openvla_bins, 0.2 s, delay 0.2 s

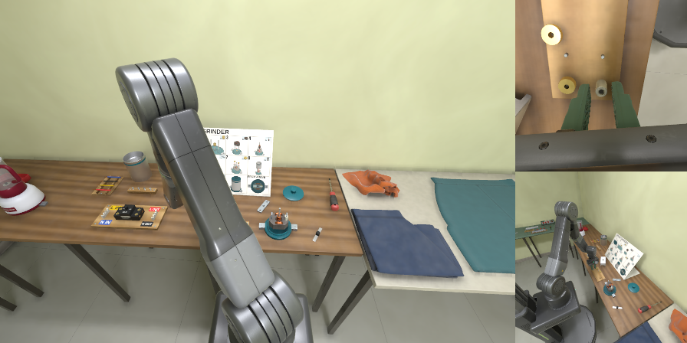R -190 217 829, 0 76 65, 8 64 -76, 23. Base. Camera 738, 0 -76 -64

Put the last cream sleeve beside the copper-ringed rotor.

128 128 128 128 128 128 21 128 128 128
